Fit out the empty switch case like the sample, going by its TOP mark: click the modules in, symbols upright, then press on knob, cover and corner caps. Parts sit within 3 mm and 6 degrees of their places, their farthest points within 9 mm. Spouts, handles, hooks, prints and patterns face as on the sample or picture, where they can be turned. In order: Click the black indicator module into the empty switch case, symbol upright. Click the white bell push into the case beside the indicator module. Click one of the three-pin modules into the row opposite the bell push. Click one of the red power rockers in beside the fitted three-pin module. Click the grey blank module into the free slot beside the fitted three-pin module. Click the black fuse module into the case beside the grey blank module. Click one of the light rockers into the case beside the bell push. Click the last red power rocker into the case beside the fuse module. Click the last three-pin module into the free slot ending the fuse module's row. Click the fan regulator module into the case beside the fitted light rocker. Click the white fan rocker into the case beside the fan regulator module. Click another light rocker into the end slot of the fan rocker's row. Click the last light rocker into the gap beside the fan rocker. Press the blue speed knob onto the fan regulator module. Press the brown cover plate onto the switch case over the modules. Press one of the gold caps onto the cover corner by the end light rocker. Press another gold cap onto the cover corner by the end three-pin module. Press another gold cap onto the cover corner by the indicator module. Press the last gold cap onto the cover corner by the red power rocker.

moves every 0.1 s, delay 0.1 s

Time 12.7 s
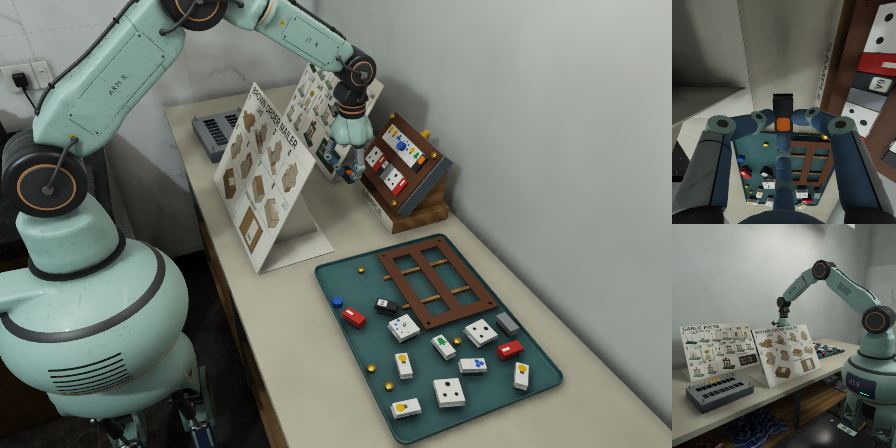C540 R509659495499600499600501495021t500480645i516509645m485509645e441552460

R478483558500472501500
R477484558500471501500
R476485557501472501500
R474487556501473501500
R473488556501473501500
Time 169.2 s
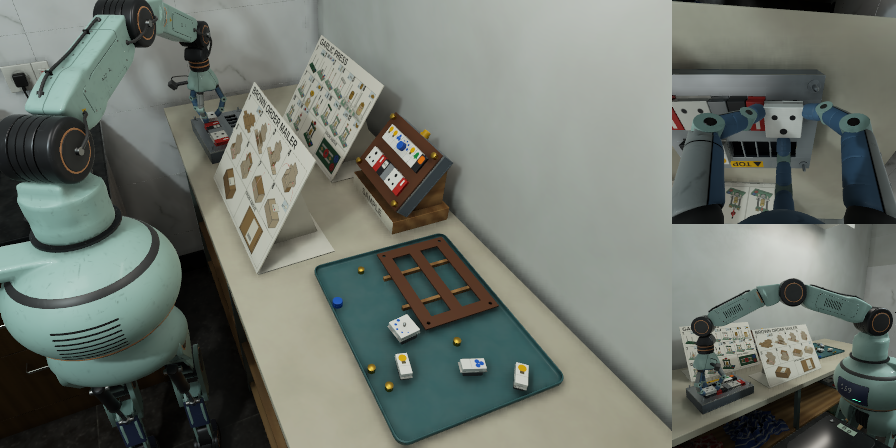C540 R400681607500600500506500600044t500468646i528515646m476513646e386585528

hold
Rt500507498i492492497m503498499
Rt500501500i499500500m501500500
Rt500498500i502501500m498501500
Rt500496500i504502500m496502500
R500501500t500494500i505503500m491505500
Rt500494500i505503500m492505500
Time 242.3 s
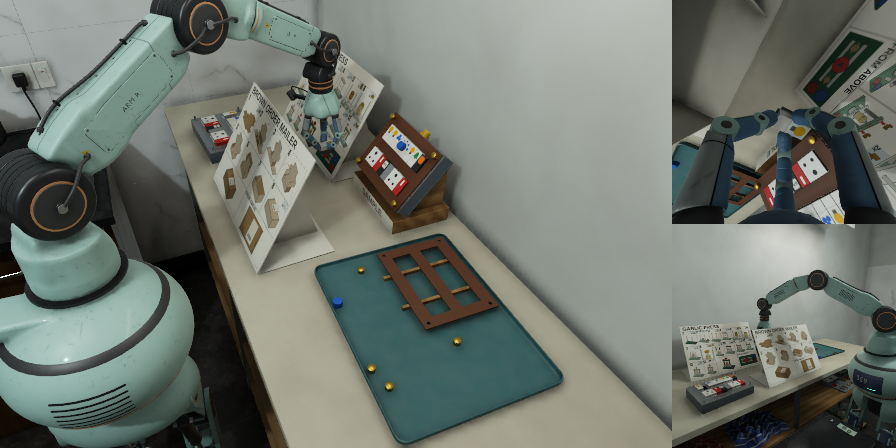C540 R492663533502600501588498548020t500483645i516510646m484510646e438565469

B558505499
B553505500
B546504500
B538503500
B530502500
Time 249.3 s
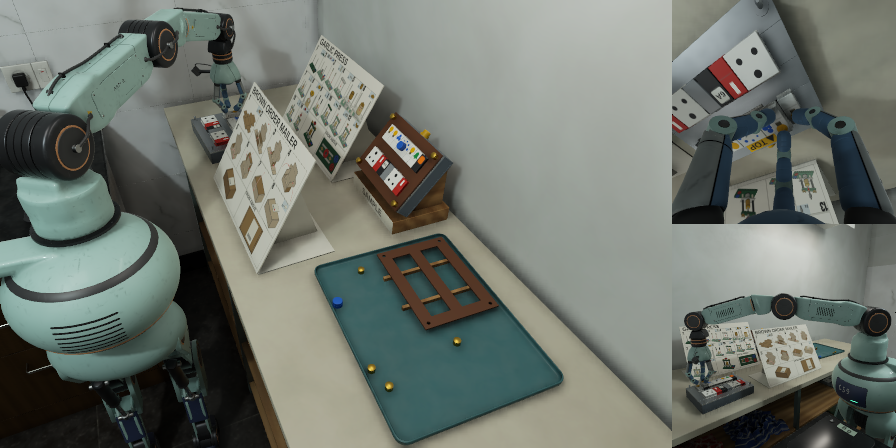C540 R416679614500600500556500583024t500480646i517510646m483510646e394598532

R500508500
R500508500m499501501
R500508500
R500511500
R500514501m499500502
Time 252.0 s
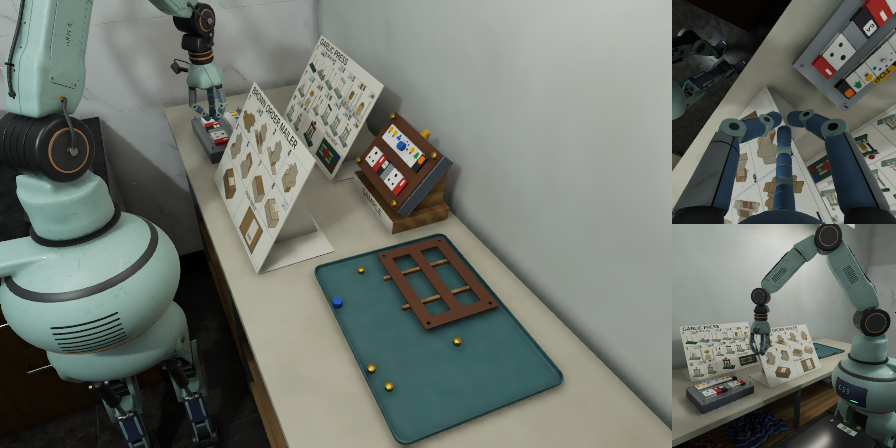C540 R419651548500600501582499557007t500489646i511506646m490506647e388531489

R520485440499513500500t500510495i488493492m512492492
R521486440498514501500t500497502i503502502m497501502
R522488440498514501500t500506497i492495495m508495495
R524490440499513500500t500498501i502501502m498502502
R525491440499513500500
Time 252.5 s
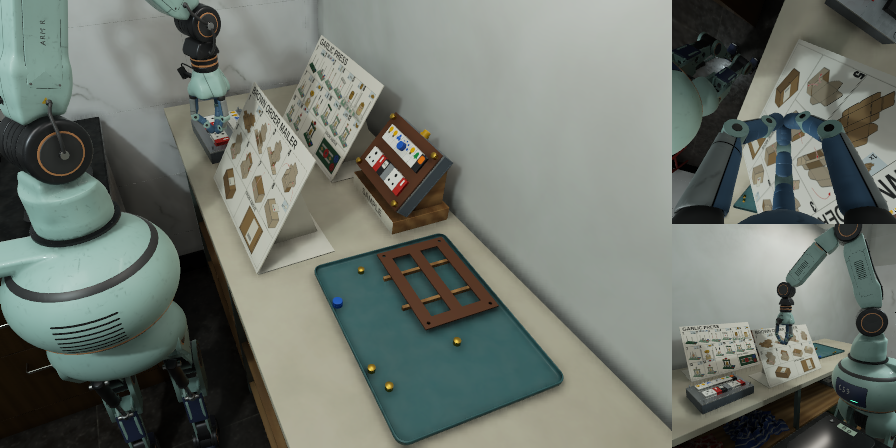C540 R429643515500600501594500535000t500491646i507504645m493504645e385521468

R526493440498514500500
R527495441498514500500
R528496442499513500500m499500500
R530498442499513500500
R531501442498513499500
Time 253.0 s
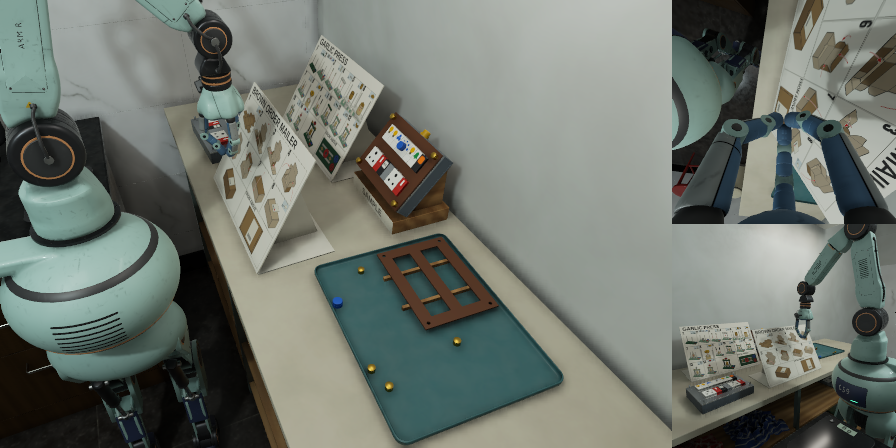C540 R443640483499600501599500511003t500490646i508504647m492505647e383519456

R532504443498513499500
R533506444499512500500
R535510445499511500500
R537514446498511500500
R539518449498511500500
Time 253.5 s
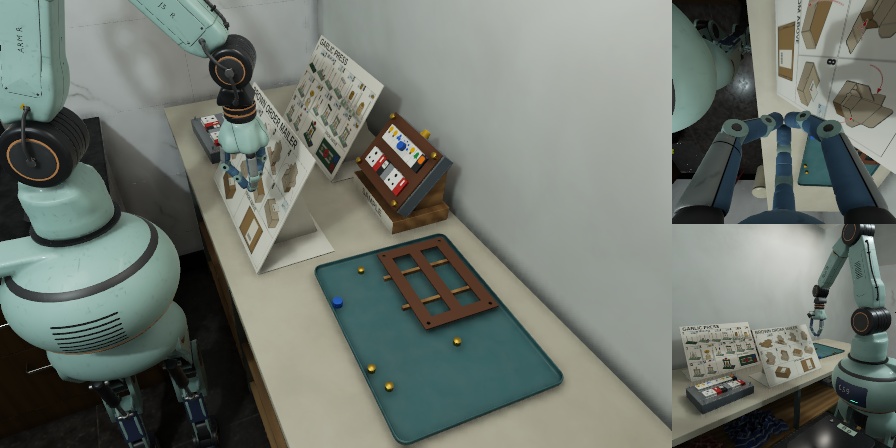C540 R459642452500600501599501489003t500490646i508504647m491505647e395520451

R540522452499510500500
R541527455499509499500
R542533460499508499500
R543539468499507499500
R543544476499506500500
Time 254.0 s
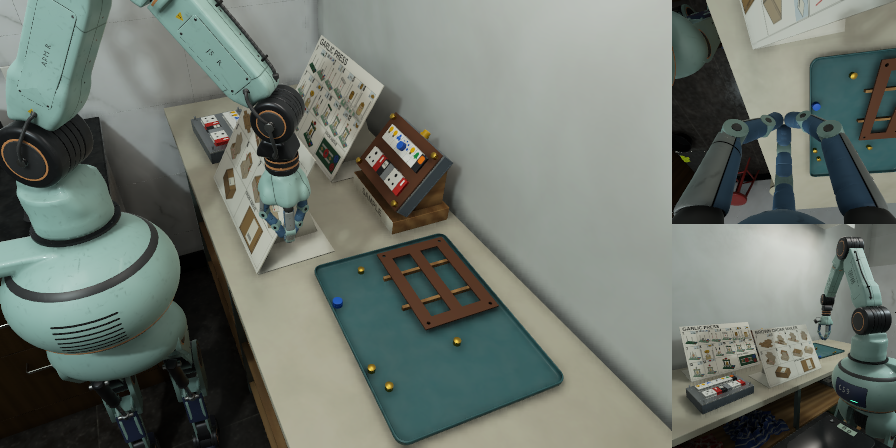C540 R480655427500600500596501471004t500490646i508504647m491505647e419530440

R540545484499504500500
R534542493500502499500
R526535499
R518525502
R510515502
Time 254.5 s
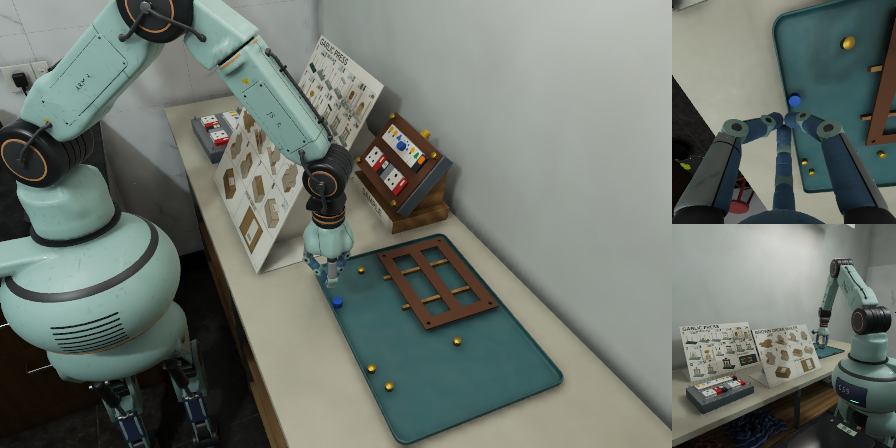C540 R498677420499600500594501465004t500490646i508504647m491505647e441549434

hold
R501502500
hold
hold
hold
R501503500
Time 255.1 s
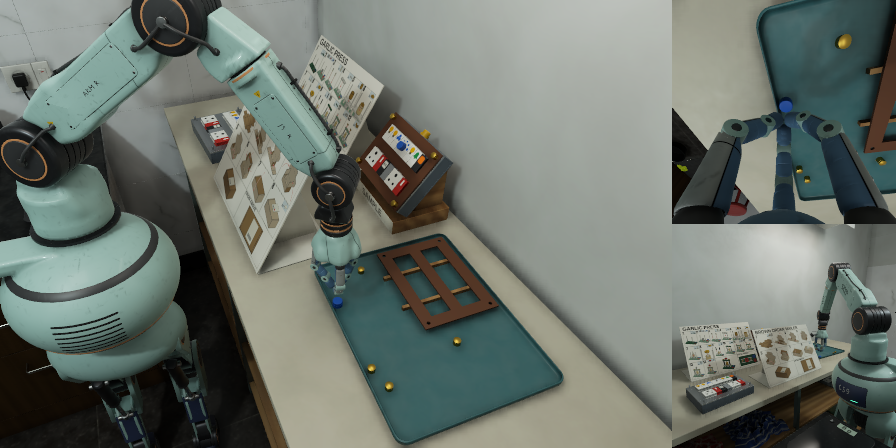C540 R501681421500600500594500465004t500490646i508504647m491505647e444552434

R501507500
R502512500
R502515500
R501515500
R501514500
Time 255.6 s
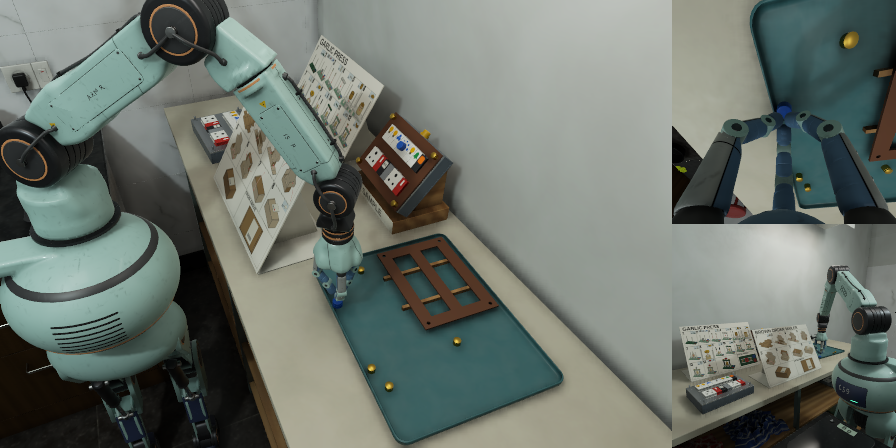C540 R501686421500600500594500465004t500490646i508504647m491505647e446555434

R500510500
R500506500
R500502500
hold
Ri501501500
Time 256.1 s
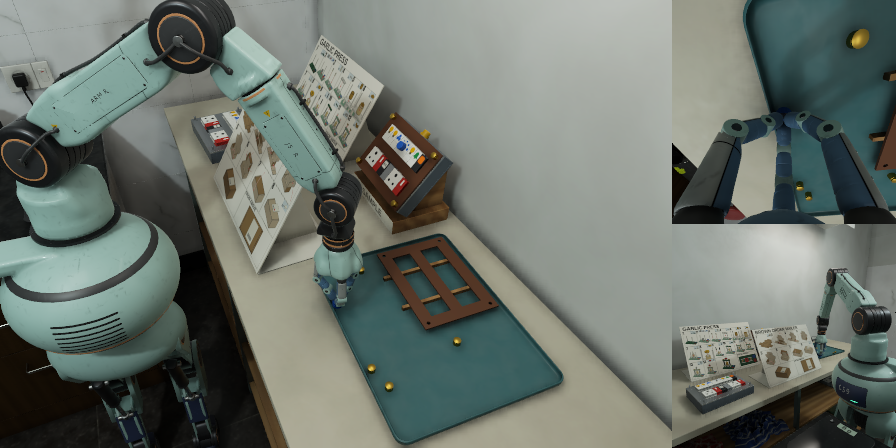C540 R501690421500600500594500465003t500490646i508504646m491505646e448558434

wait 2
R502501501
R504501502
R508500503
R511500504m500501501
R512501504
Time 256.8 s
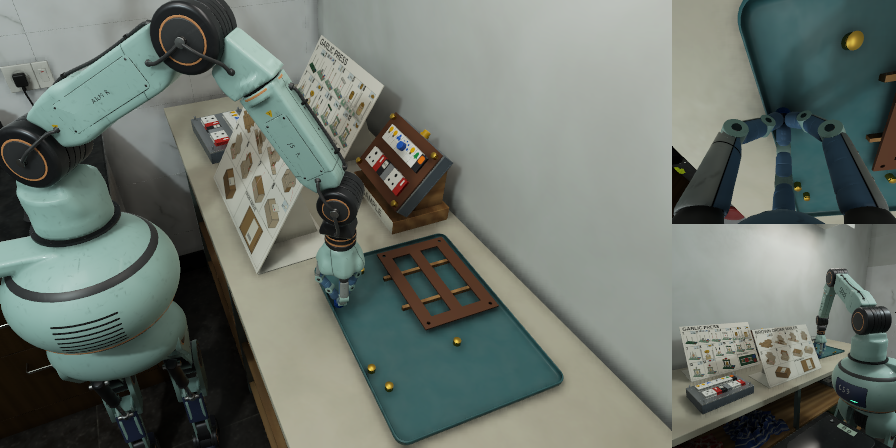C540 R503690422500600500594500465004t500490646i509505646m491505646e449559434

R511501504
R509500504
R506501503
R503501501m499501500
R501500500
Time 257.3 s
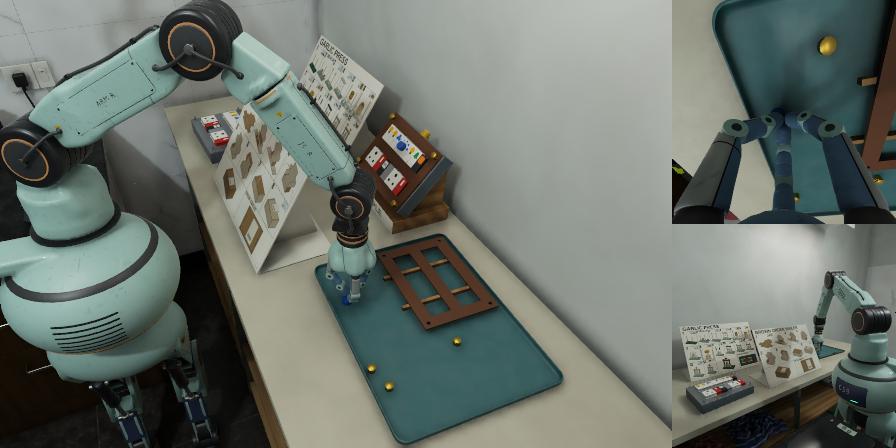C540 R508690424500600500594500465003t500490646i509505646m492504646e451562435

R500495500
R499491500t500493500i505503500m493504500
R499494499500502500500t500486500i511507500m488507500
R499499499500505500500
R498502499500506500500
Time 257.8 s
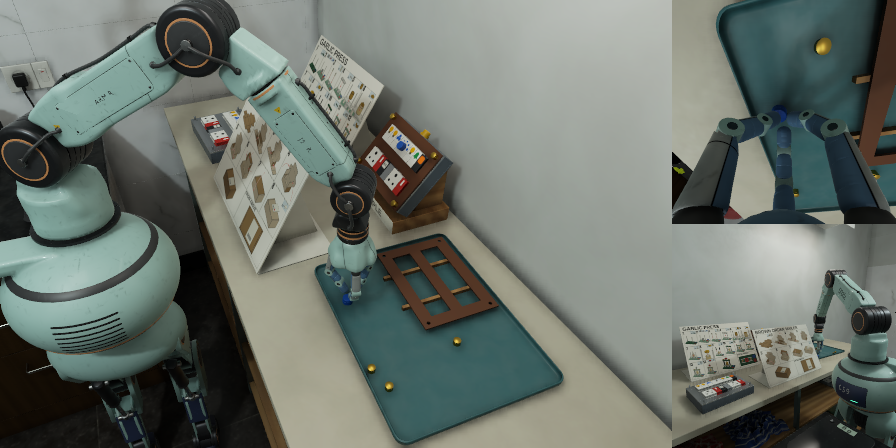C540 R508688423500600500593500464015t500484646i513507646m487508646e450560435

R498502499500505500500t500496500i505503500m495503500
R499501500500503500500
hold
hold
hold
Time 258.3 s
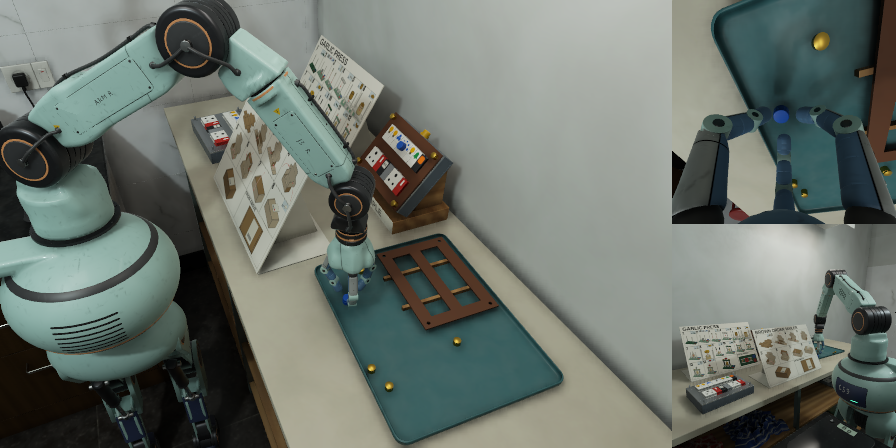C540 R508688423500600500591500458034t500475646i521513646m478513646e450560435

R498502500
R497505500
R497508500
R498510499
R499509499
R500507500
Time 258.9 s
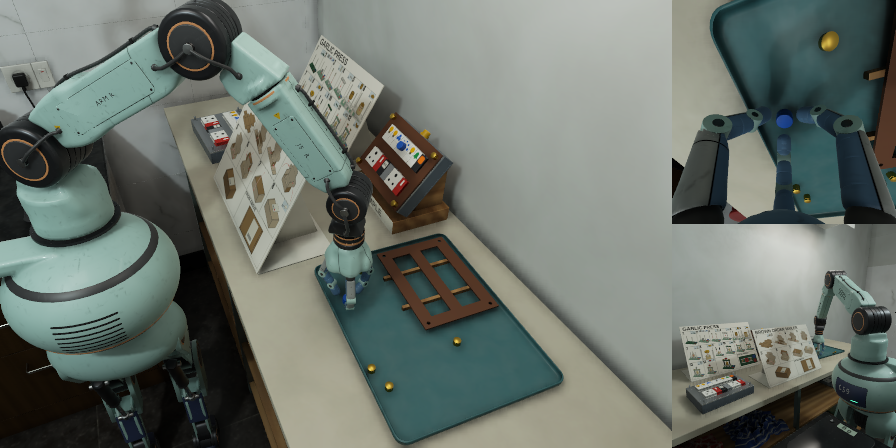C540 R506691423500600500591500458035t500475646i522513646m478513646e451562435

hold
hold
R500500500t500505500i496497500m505497500
Rt500511500i491494500m510494500
Rt500511500i491494500m510494500
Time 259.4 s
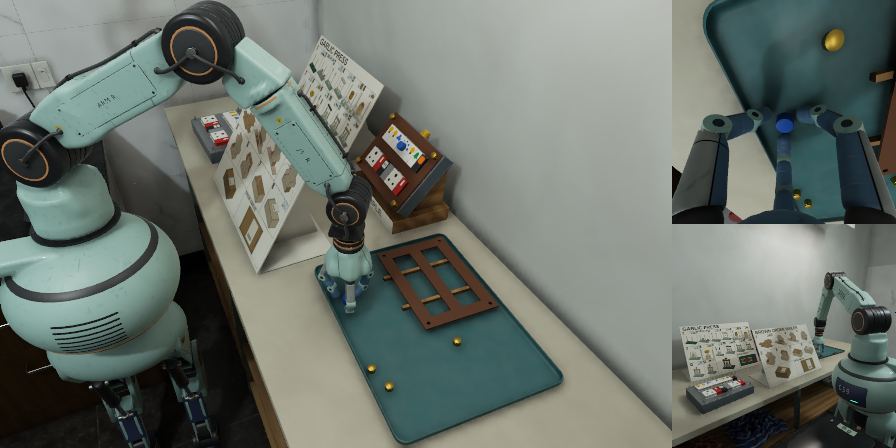C540 R506693423500600500591500458033t500476646i521512646m478513646e451563435

Rt500501500i499499500m502499500
Rt500504497i493496496m507496496
Rt500510495i486493492m513492492
Rt500514493i483491490m517490490
hold
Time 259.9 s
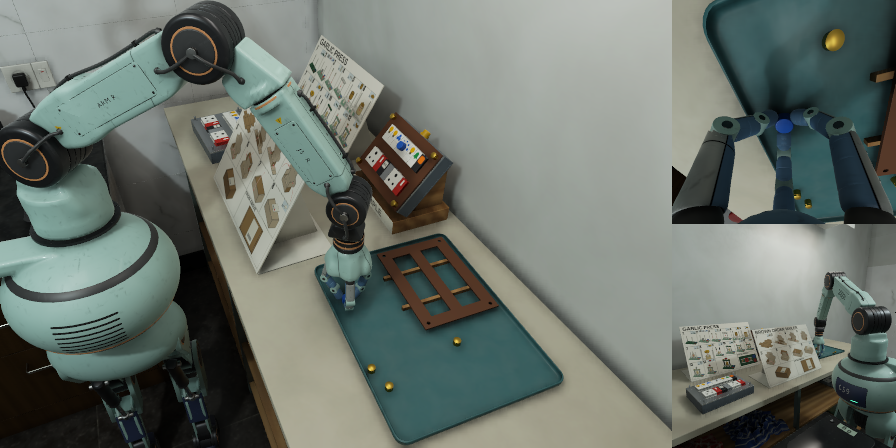C540 R506693423500600500591500458017t500484646i515508646m485508646e451563435

hold
R500491500m515491491
R502482502
R511476513
R521474528
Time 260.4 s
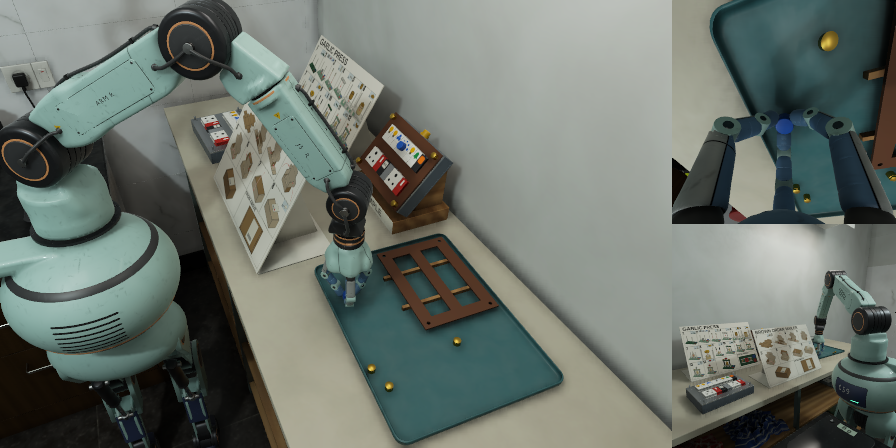C540 R507690423500600500591500458016t500485645i514508645m486508645e450561435

R523477543
R520481554
R513485560500499500500
R506487562
R501488563500499500500
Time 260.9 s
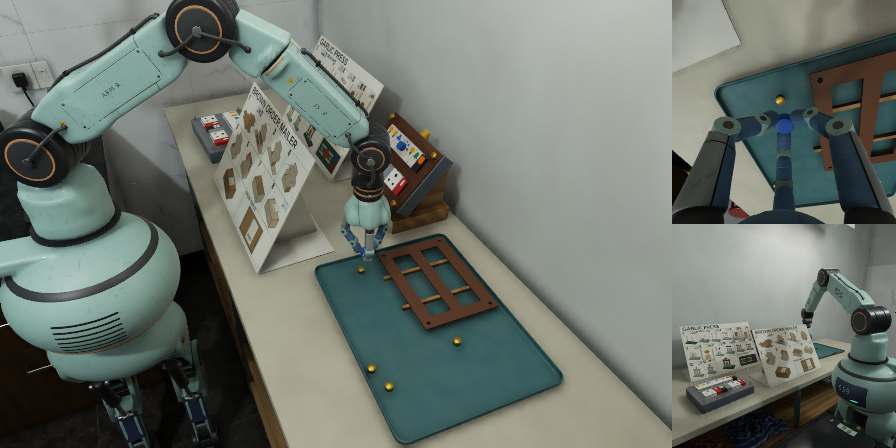C540 R517678447500600499591500458016t500485645i515508645m486508645e449559449

R497489563
R492490563501499500500
R489491563501498500500
R485492562
R483493561
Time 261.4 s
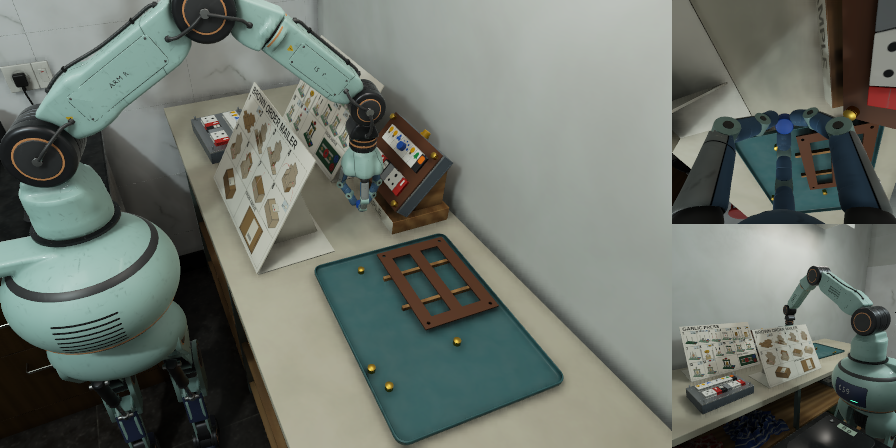C540 R515672482500600499592500460016t500485645i514508645m486508645e445559467

R480493561501499500500
R478494559
R475494559500498500500
R473495558
R471496558
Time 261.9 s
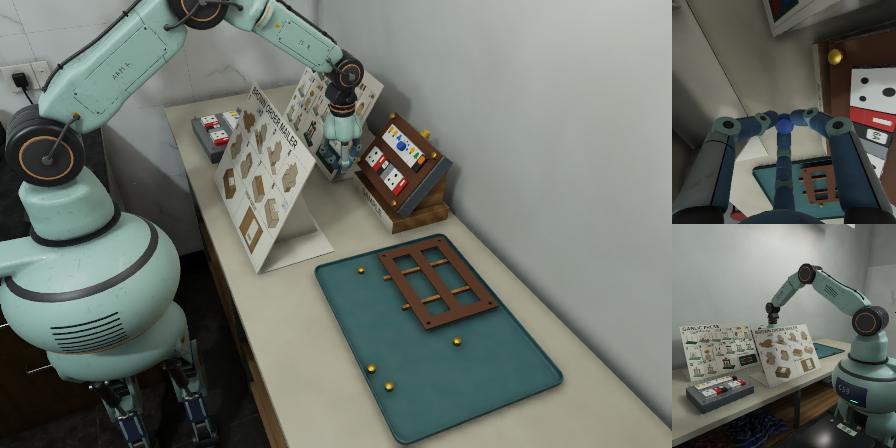C540 R504669515500600499593499462016t500485645i514508645m486508645e437558483

R469497556501499501500
R467497555501498501500
R465498554
R464498553501499500500
R462499552
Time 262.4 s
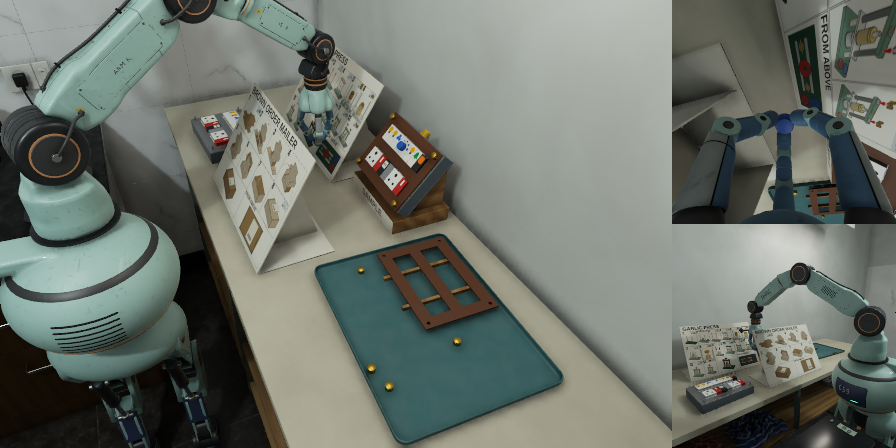C540 R487667546500600499593500464016t500485645i514508645m486508645e428561498

R460500550500499500500
R458501549500499500500
R456502547
R455503545501499500500
R453506543
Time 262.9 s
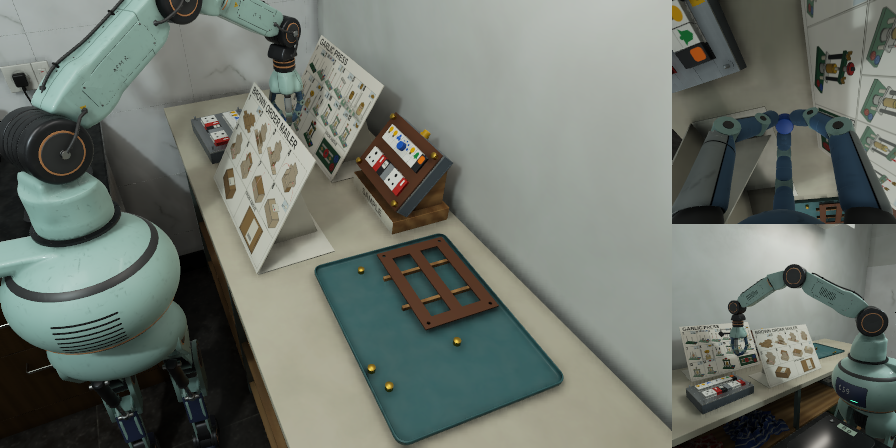C540 R465667573500600499594500466016t500485645i514508645m486508645e417566511

R451507541501499501500
R448510538
R449512533500499500500
R453515524
R460517516
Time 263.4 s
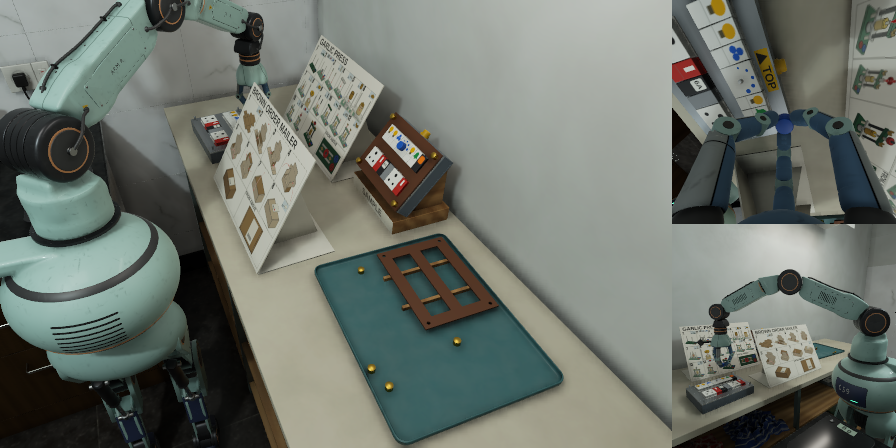C540 R438672595500600499595500468016t500485645i514508645m486508645e404574522

R471515509
R483511503
R492506500
hold
R500500500
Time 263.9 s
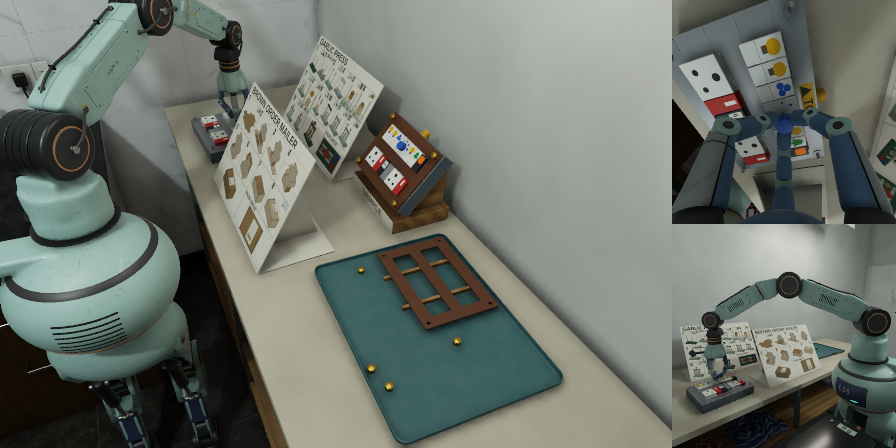C540 R424679600500600500595500468016t500485645i514508645m486508645e397577526

hold
hold
R500501500503500502500i485490491m514491492
R500502499506500503500
R501504498509500503500
R501506498509500503500
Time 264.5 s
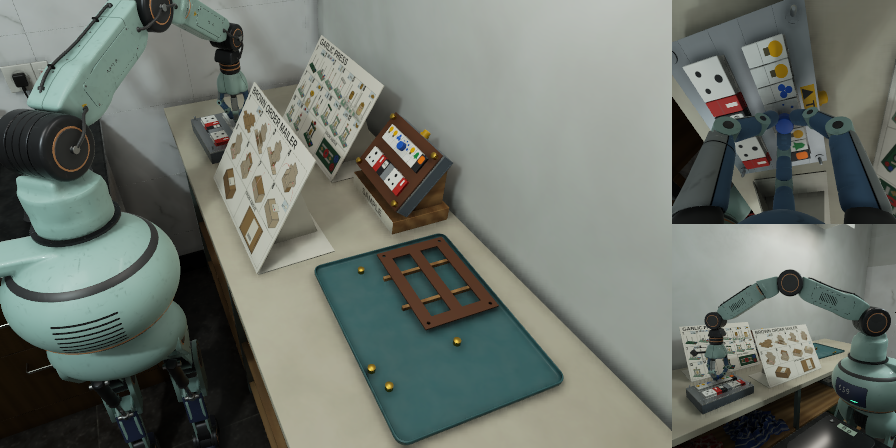C540 R424679600497600506595504468016t500485645i515507645m486508645e398575525

R500505499506500502500
R500505500503500501500
hold
hold
hold
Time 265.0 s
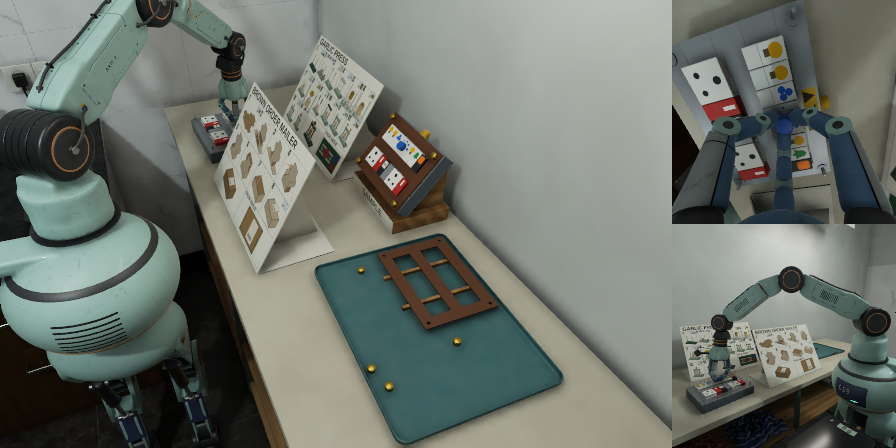C540 R424681599495599514594509468016t500485645i515507645m486508645e399572523

Rt500506497i492496496m507495496
Rt500501500i499500500m501500500
Rt500498500i502501500m498501500
Rt500496500i503502500m497502500
hold
hold
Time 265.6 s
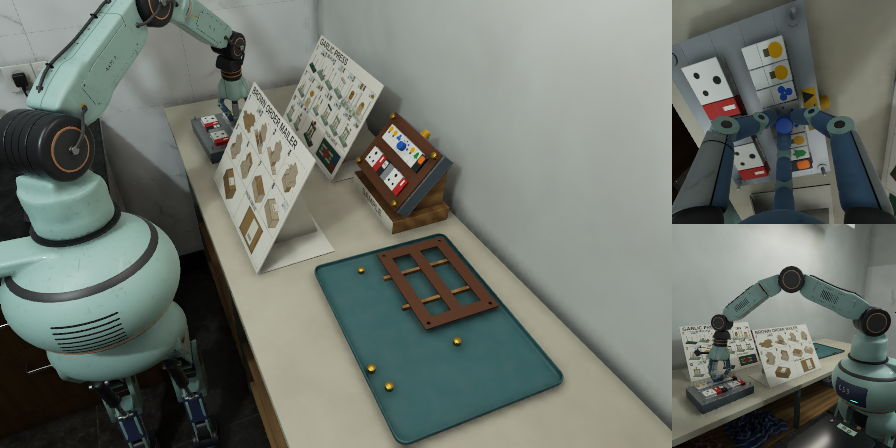C540 R424681599495599514594509468021t500482646i517509646m484509645e399572523

Ri501500500m498501500
hold
R500496499
R500489499
R500485500498500500500t500499500i501501500m499501501
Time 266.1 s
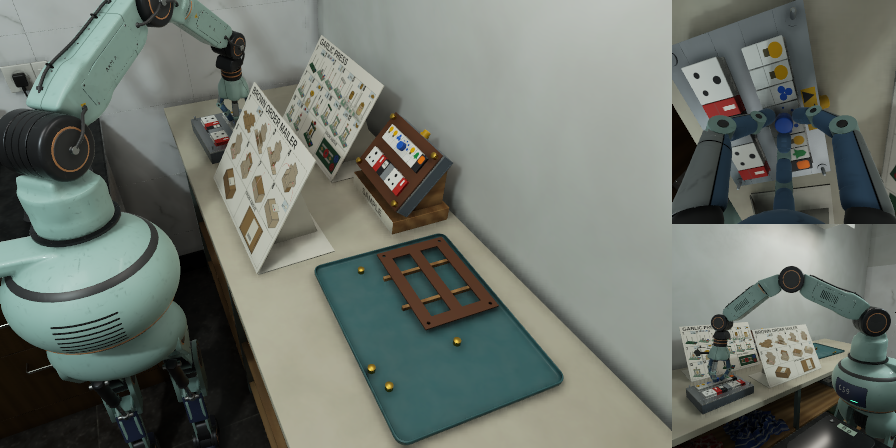C540 R424681599495599514594509468025t500480646i518509646m482510645e399571522

R500487501494500498500t500498500m499501501
R499492502492500497500t500498501i501502501m498501501
R499497502491500496500
R500499501493500497500
hold
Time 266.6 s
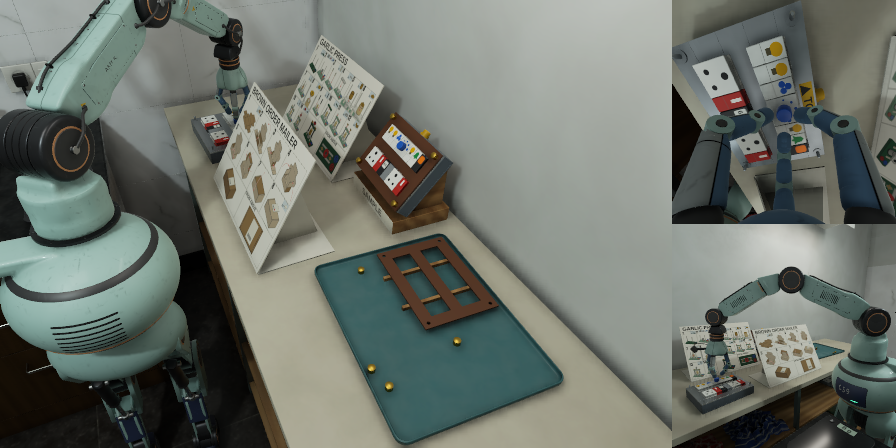C540 R424675600499600503595502468028t500478646i519511646m481511646e397573524

hold
hold
Rt500505500i496498500m503498500
hold
Rt500505500i495497500m504498500
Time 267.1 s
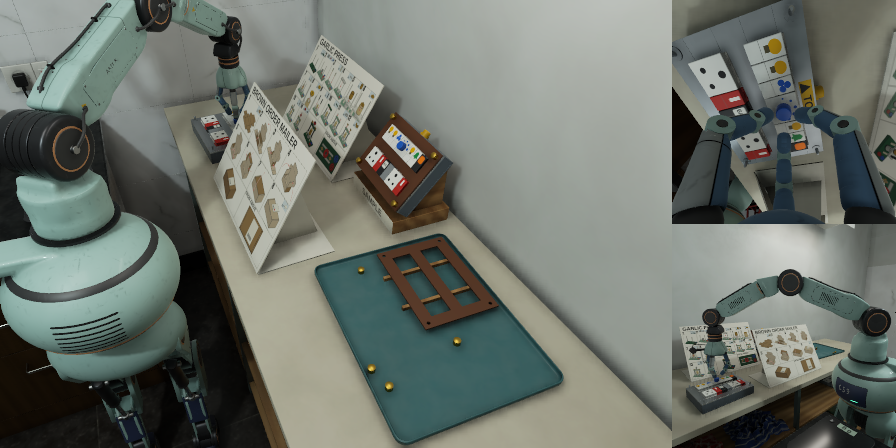C540 R424675599500600500595500468028t500478647i519511647m481511646e397575525

Rt500505500i495497500m504498500
Rt500505500i495497500m504498500
Rt500505500i495497500m504498500
Rt500505500i495497500m504498500
Rt500505500i495497500m504498500
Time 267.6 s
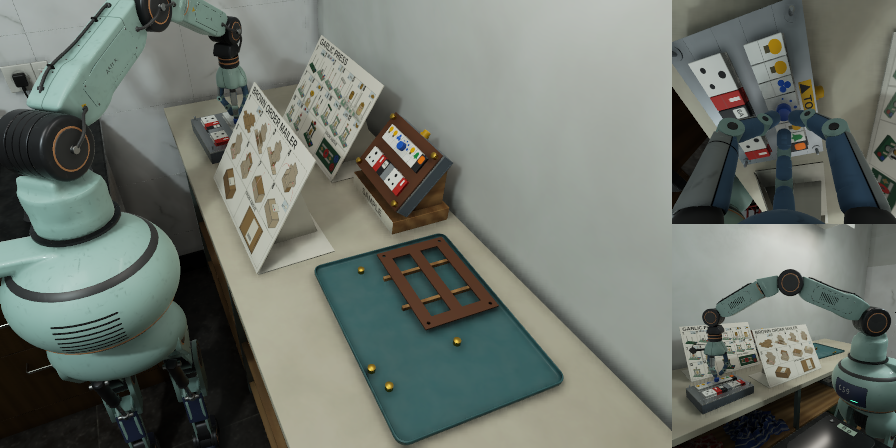C540 R424675599500600501595500468012t500487647i512507647m486508646e397575525

Rt500505500i495497500m504498500
Rt500505500i495497500m504497500
Rt500505500i496497499m504497500
Rm504497500
Rt500503499m505497500
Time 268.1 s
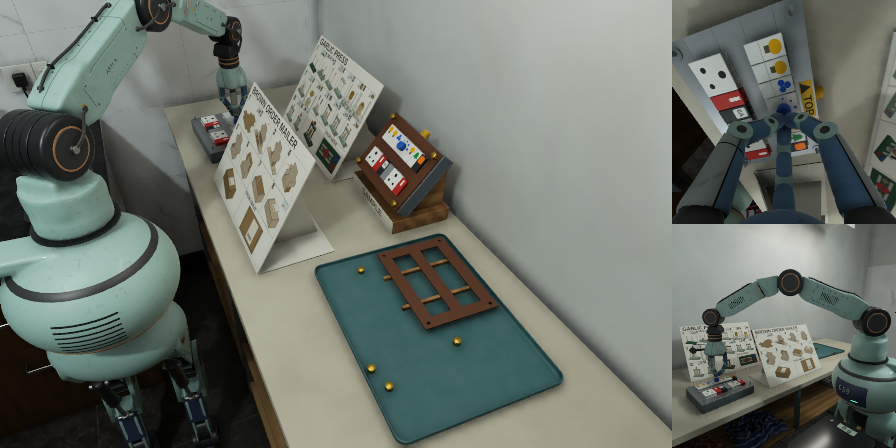C540 R424675599500600501595501468001t500493648i507504648m491505647e397575525

Rt500505498i494496497m504498498
Rt500506497i493495496m505497497
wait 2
R500505500i493495496m505497497
R500509500
R499509501t500505497i493496496
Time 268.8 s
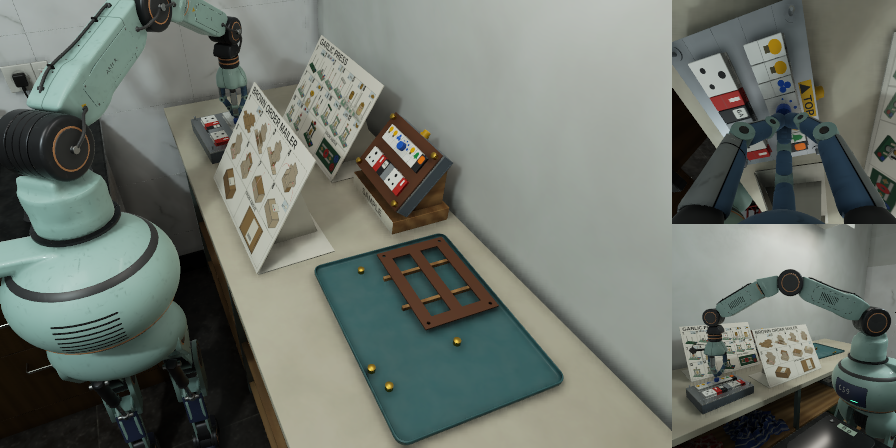C540 R424676599500600501595501468000t500494648i506504648m493504647e397575525

R500505501
R500508500t500517489i478486484m521488485
R500511500t500530478i465478466m534480468
R499515500t500536470i459475453m540477455
R499517499t500535471
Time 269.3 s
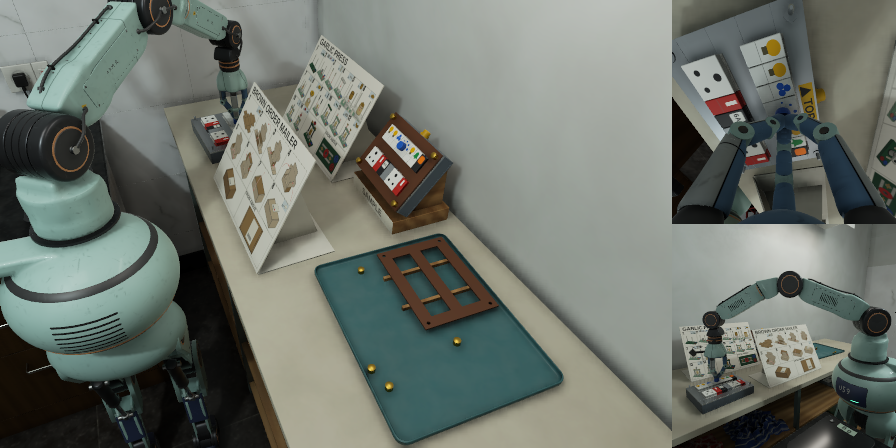C540 R424678600500600501595500468000t500495646i504504647m494504646e397577525

R499517499m538478456
Ri461475455m538478457
hold
hold
R499510499
R499503499
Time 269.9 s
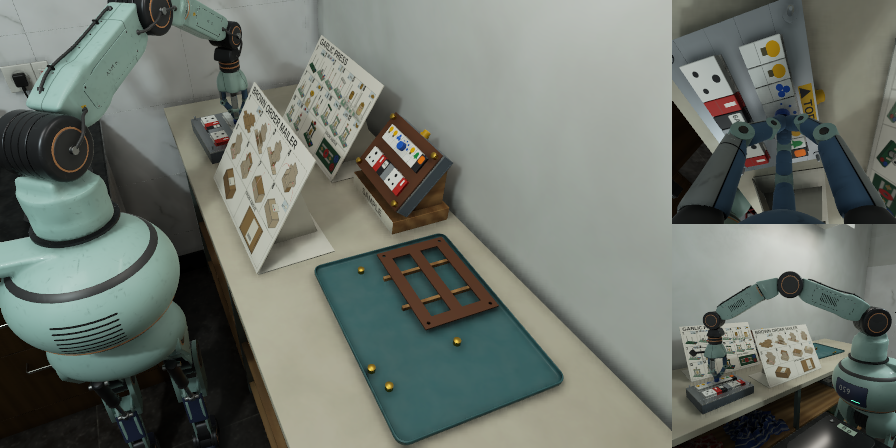C540 R424678600500600502595500468000t500496646i504505646m494503646e397577526

R499497499
R499493499
R499492499t500534472i461475454
hold
R500500500
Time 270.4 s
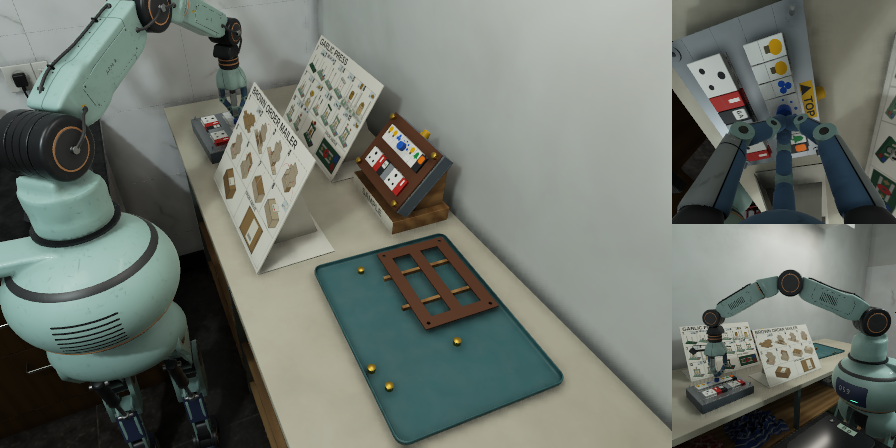C540 R424676599500600501595501468000t500496646i504505646m494503646e397575525

hold
Rt500529477i464477462m535480465
Rt500519487i473482477m527484476
Rt500491503i502500500m498502501
Rt500449508i542523507m461523507
Rt500425501i564537502m442535504
Rt500437497i555532500m443534499
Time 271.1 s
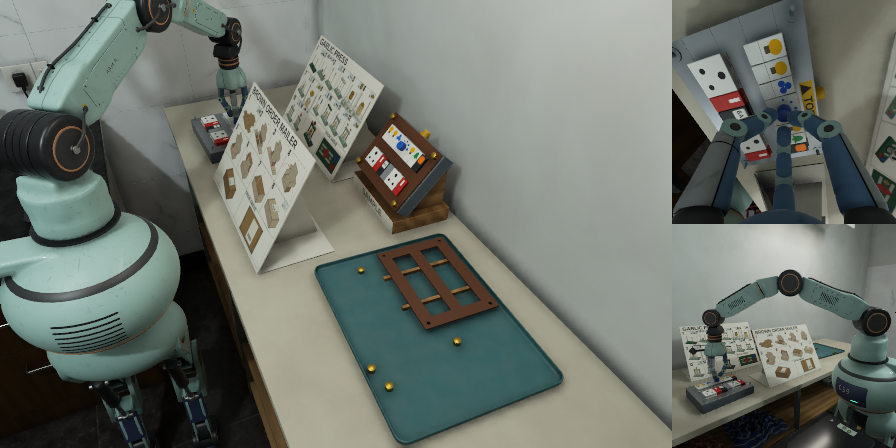C540 R424676600500600501595501468040t500468654i522513652m478513652e397575525

Rt500467493i532519495m465521494
Rt500488495i516509494m483510494
Rt500495498
Ri505502497
R504499499t500513500i491494498m509494499
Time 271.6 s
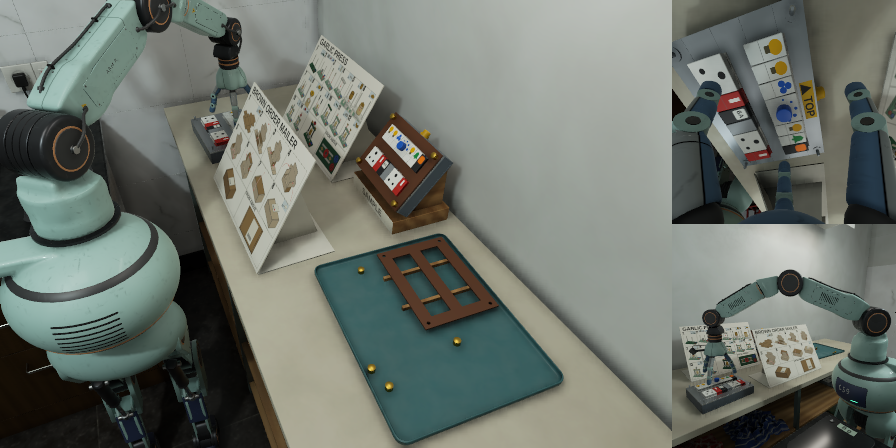C540 R424676600500600501595501468142t500417647i571542648m430542647e397575525

R511496497499499500500i490493499
R522491492500498500500t500512499i492495499
R535488485500498500500t500507499i491495499m508495499
R545486477500497500500t500506500i490494500m509494500
R551487470500496500500t500505500i490494500m510494500
